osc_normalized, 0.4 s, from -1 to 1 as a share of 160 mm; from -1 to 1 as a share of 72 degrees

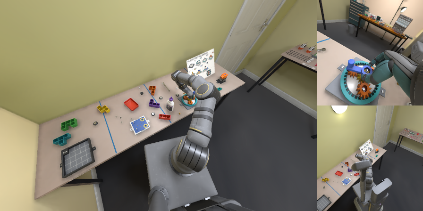R 476 -227 62, 11 -38 -92, -95 -30 1, 14, tips 14 20 104, 14 56 105, 5 38 52. Base. Camera 10 142 716, 55 -13 -82, -23 -97 0

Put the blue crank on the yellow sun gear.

[0.001, 0.001, -0.024, 0.000, 0.000, 0.007, 1.00, 0.000, 0.000, 0.000, 0.000, 0.000, 0.000, 0.000, 0.000, 0.000, 0.000, 0.000, 0.000]
